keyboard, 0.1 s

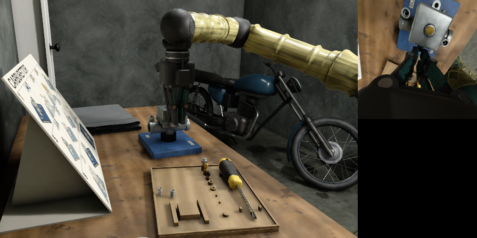R -4 235 819, 0 100 0, 93 0 38, 8. Camera 1164, 0 28 96, 100 -1 0

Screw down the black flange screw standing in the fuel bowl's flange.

> a2 e5 z15
